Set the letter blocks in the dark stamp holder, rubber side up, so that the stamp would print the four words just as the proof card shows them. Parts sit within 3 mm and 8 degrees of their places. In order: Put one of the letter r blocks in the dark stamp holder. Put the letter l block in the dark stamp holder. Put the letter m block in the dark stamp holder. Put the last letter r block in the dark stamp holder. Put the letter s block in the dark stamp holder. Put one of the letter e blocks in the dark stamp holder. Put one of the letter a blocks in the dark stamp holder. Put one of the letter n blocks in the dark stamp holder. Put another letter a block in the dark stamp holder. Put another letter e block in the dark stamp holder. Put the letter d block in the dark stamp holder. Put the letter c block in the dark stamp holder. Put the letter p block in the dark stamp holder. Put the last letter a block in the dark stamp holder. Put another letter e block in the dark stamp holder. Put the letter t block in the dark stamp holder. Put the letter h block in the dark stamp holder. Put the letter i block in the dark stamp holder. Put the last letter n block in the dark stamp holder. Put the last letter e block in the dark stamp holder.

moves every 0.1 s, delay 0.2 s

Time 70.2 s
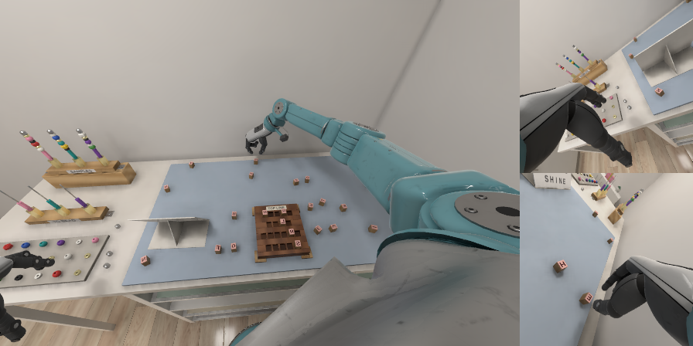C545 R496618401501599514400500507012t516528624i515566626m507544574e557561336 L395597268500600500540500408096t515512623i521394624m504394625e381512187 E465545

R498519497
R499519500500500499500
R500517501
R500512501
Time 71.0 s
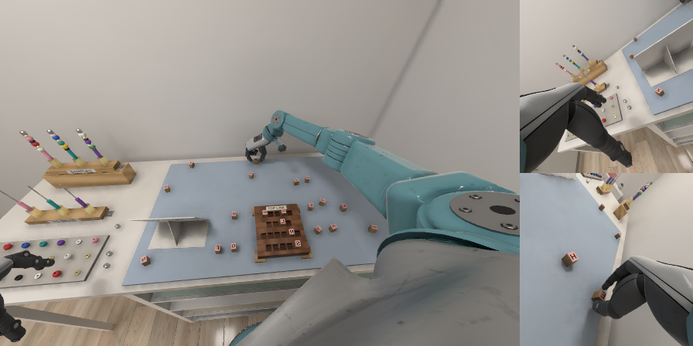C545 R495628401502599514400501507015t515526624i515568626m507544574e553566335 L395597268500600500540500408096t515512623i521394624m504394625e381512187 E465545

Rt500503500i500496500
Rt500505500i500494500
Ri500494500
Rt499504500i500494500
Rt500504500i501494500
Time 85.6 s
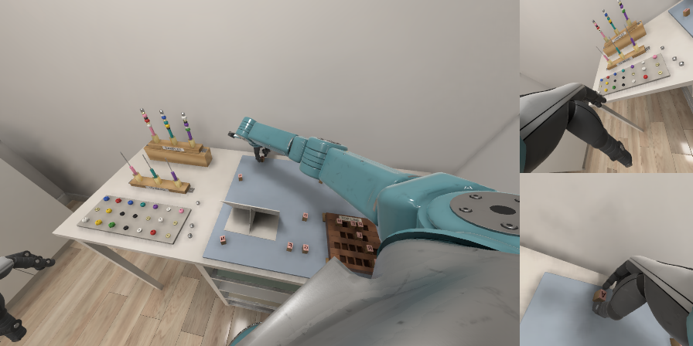C545 R503629406500600500561500579018t515524624i515570626m506543574e538569333 L395597269500600500540500408096t515512623i521394624m504394625e381512187 E465545

Rt500504500i500494500
Rt500504500i500494500
Ri501493500
Rt501500500i500497499
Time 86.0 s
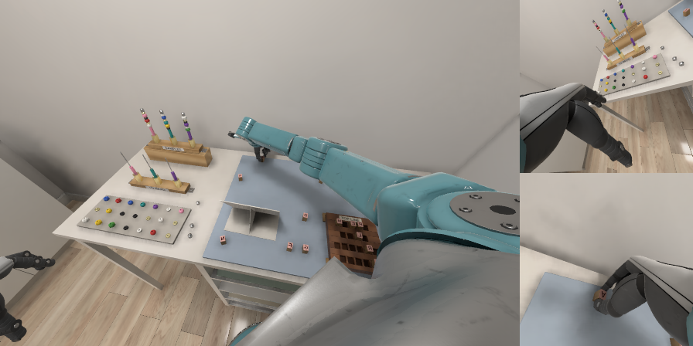C545 R503629406500600500561500579008t515529624i515562626m506543574e538569333 L395597269500600500540500408096t515512623i521394624m504394625e381512187 E465545

Rt501506498i502492497m500500499
Rt501513496i502488495m500500497
Rt501517495i502486495
R500496500i502486495m500500497
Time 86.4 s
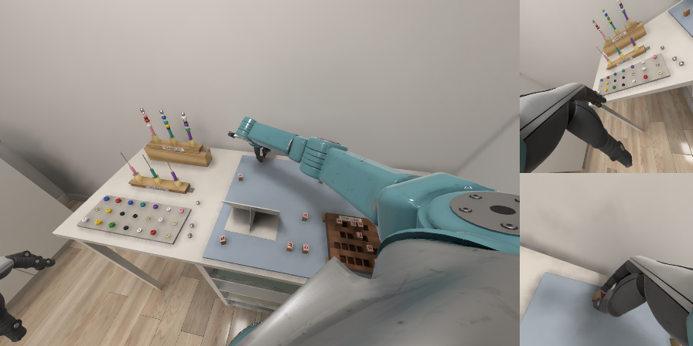C545 R503629406500600500561500579006t515530624i516559625m506544574e538569333 L395597269500600500540500408096t515512623i521394624m504394625e381512187 E465545

R500488500m500500497
R501486498500498500500m500500497
R504492494500493500500m500500497
R509498489499486500500e537502502
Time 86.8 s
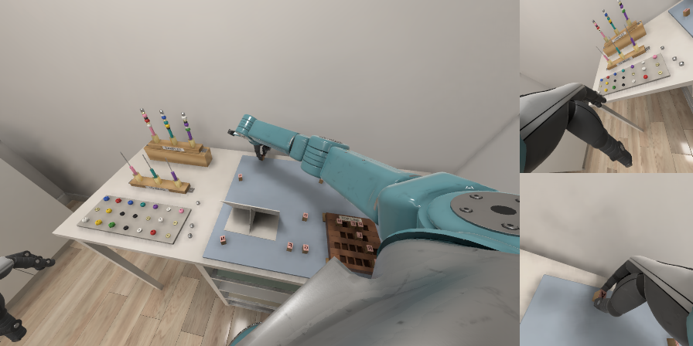C545 R503626406500600500561500580005t515531624i516559625m506544570e539569333 L395597269500600500540500408096t515512623i521394624m504394625e381512187 E465545

R515499483499479500500m500500497
R519498477500472500500
R521498473500467500500m500500497
R522497471499465500500
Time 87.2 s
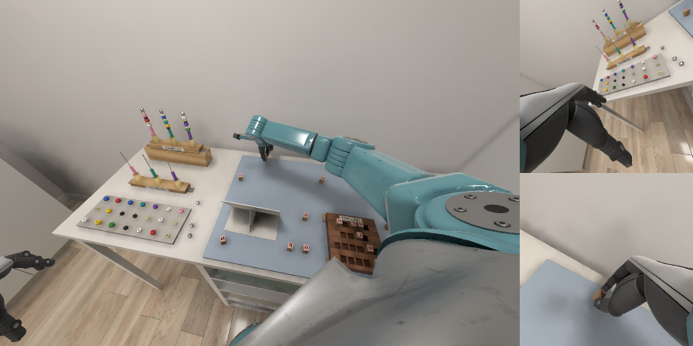C545 R508624400500600500539500592005t515531624i516559625m506544567e554569334 L395597268500600500540500408096t515512623i521394624m504394625e381512187 E465545

R522497470499465500500m500501497
R522497470499465500500
R522497471499465501500
R522497472499465501500
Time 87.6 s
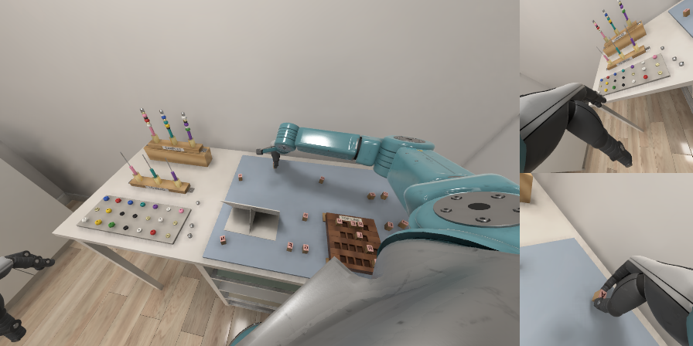C545 R517623387501600501488500599006t515531624i516559625m506545563e581565328 L395597268500600500540500408096t515512623i521394624m504394625e381512187 E465545

R522497471499465500500
R522497472499465500500
R522497473499466501500
R521498474499467501500
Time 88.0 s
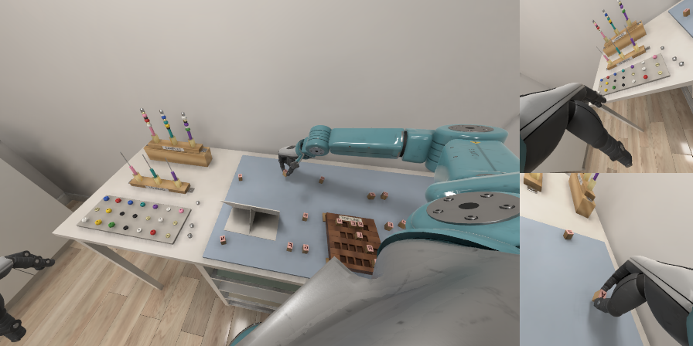C545 R527621375501600500440501580006t515531624i516559625m506545563e599553320 L395597268500600500540500408096t515512623i521394624m504394625e381512187 E465545

R521497474499467500500
R521497475499467500500
R521497474499467501500
R521497473500466501500
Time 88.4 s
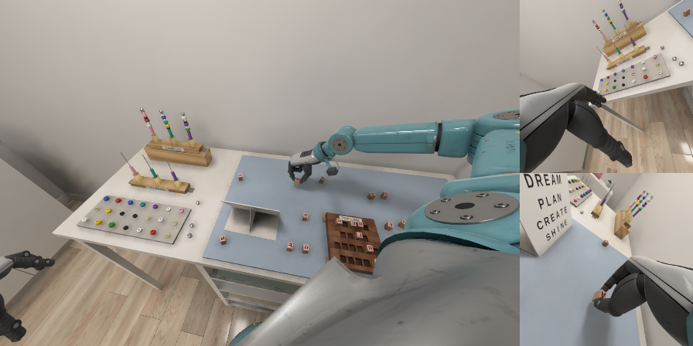C545 R536620363502600500409502542006t515531624i516559625m506545563e607543313 L395597268500600500540500408096t515512623i521394624m504394625e381512187 E465545

R521495473500465501500
R522493472499464501500
R522492472499464500500
R522493473499465500500
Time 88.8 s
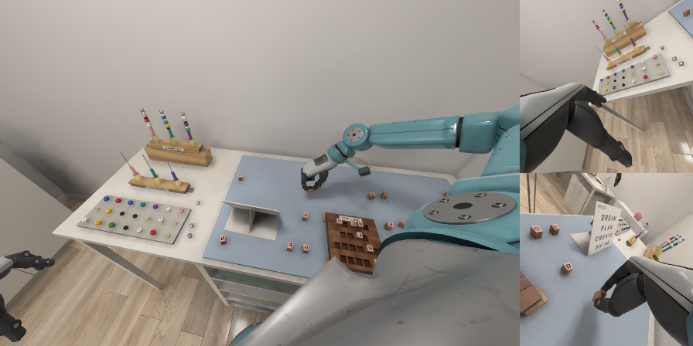C545 R545618351501600500400501492006t515531624i516559625m506545563e610537310 L395597268500600500540500408096t515512623i521394624m504394625e381512187 E465545

R522495473499465500500
R522498472499465500500
R523500472500465500500
R522500473500465500500e503500496
